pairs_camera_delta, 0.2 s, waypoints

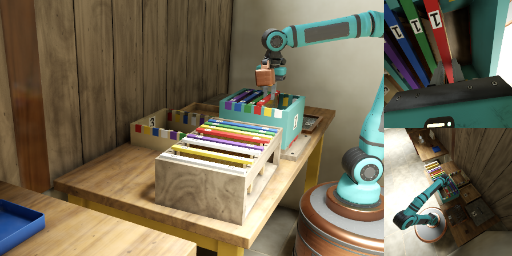R 311 -128 1674, -3 95 32, 89 17 -43, 19. Camera 609, 3 -95 -32

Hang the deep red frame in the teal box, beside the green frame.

position x=+0 y=+6 z=+2 rotation rx=+0.0 ry=-0.1 rz=-0.1 grip=-19
